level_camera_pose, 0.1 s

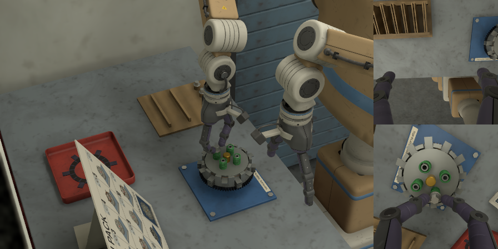R 45 1003 1120, 1 100 0, -68 1 -74, 17, tips 0 -18 146, 0 16 146. L 181 879 890, 0 100 0, -39 0 92, 126, tips 0 75 146, 0 -74 147. Base. Camera 1128, -2 64 77, 100 3 0
R511751530501600500432501426017t500500500i500500500 L545720473500600500461500592126t500500500i500500500 B500500500

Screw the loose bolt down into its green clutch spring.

R511751530500600501477501403019t500499500i500502501 L545720472
